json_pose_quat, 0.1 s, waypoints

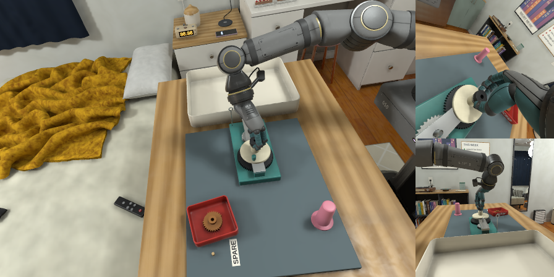R 582 50 110, 0 0 -100, -26 97 0, 21, tips 13 23 104, 21 56 105, 5 57 104. Base. Camera 669 484 634, 6 -66 -75, -99 7 -14
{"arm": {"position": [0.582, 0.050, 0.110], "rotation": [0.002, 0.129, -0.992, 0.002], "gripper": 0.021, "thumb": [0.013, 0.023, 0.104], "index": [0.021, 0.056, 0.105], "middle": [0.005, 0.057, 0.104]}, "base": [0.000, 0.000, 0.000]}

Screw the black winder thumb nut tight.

{"arm": {"position": [0.581, 0.052, 0.110], "rotation": [-0.001, -0.272, -0.962, 0.002], "gripper": 0.006, "thumb": [0.014, 0.044, 0.097], "index": [0.019, 0.047, 0.102], "middle": [0.005, 0.048, 0.101]}}
